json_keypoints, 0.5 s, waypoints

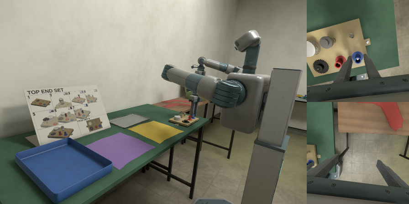R 589 -520 232, 0 0 -100, 0 -100 0, 128. L 449 -217 47, 0 0 -100, 0 -100 0, 38. Base. Camera -190 1039 448, 63 -74 -23, -74 -66 8
{"right": {"points": [589.5, -519.9, 351.8, 589.3, -445.7, 231.9, 589.2, -593.7, 231.8]}, "left": {"points": [448.3, -217.0, 167.2, 448.5, -246.4, 47.3, 448.8, -188.3, 47.2]}, "base": [0.0, 0.0, 0.000]}

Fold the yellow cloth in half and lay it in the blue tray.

{"right": {"points": [595.6, -459.5, 336.3, 595.2, -392.3, 216.4, 595.2, -526.3, 216.1]}, "left": {"points": [444.2, -195.0, 208.8, 444.6, -224.3, 88.8, 444.8, -166.2, 88.7]}}
